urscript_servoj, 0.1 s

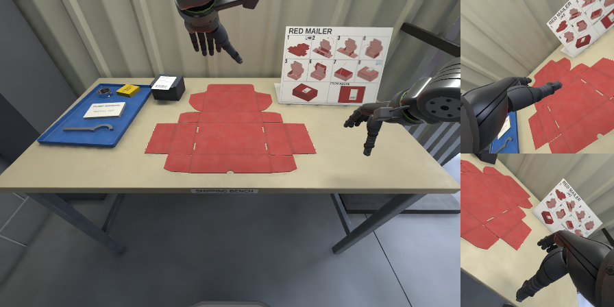R joints 127 77 -115 123 75 -69 49, 477 -309 947, 0 0 -100, 100 0 0, 81, tips 13 -10 103, 18 89 104, 3 90 105, -11 90 102, -24 88 86. L joints 140 19 -118 91 103 -67 66, 543 35 1087, 0 0 -100, -100 0 0, 56, tips 67 -45 87, 21 -113 90, 3 -113 98, -12 -105 96, -27 -93 83. Torso joints 590. Base. Head 0 47. Camera 133 -1 1259, 68 0 -73, 0 -100 0
servoj([2.2137, 1.3521, -2.0139, 2.1512, 1.3138, -1.2015, 0.8472]) # right
rq_move(0) # right
set_thumb([0.013, -0.010, 0.103]) # right
set_index([0.018, 0.089, 0.104]) # right
set_middle([0.003, 0.090, 0.105]) # right
set_ring([-0.011, 0.090, 0.102]) # right
set_little([-0.024, 0.088, 0.086]) # right
servoj([2.4489, 0.3281, -2.0579, 1.5895, 1.8014, -1.1672, 1.1593]) # left
rq_move(78) # left
set_thumb([0.067, -0.045, 0.087]) # left
set_index([0.021, -0.113, 0.090]) # left
set_middle([0.003, -0.113, 0.098]) # left
set_ring([-0.012, -0.105, 0.096]) # left
set_little([-0.027, -0.093, 0.083]) # left
set_torso([0.590])
set_base([0.000, 0.000, 0.0000])
set_head([0.0016, 0.8216])

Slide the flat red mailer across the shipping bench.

rq_move(183) # left
set_thumb([0.049, -0.086, 0.063]) # left
set_index([0.023, -0.119, 0.084]) # left
set_middle([0.003, -0.125, 0.090]) # left
set_ring([-0.014, -0.121, 0.083]) # left
set_little([-0.033, -0.103, 0.072]) # left
set_base([0.000, 0.000, 0.0001])
set_head([-0.0007, 0.8216])
